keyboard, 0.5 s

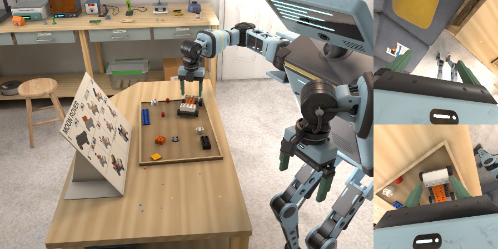R 10 732 1418, 0 100 -1, 98 0 -22, 70. L 258 547 613, 0 100 0, -47 0 88, 110. Camera 1628, -1 54 84, 100 2 0

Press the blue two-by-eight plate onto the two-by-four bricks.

R> a98 r18 s48 q10 x35
